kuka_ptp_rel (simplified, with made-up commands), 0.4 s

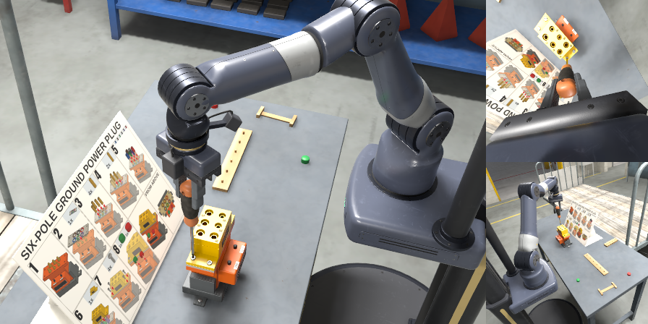R joints -46 42 50 1 88 163, 447 400 1125, -1 1 -100, -89 46 1, 31. Torso joints 541. Base. Camera 187 1100 1893, 17 -72 -68, -96 -27 4

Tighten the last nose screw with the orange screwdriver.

PTP_REL {A1 -0.41, A2 -0.07, A3 -1.12, A4 -0.40, A5 1.31, A6 -7.20}
GRIP(21.3)
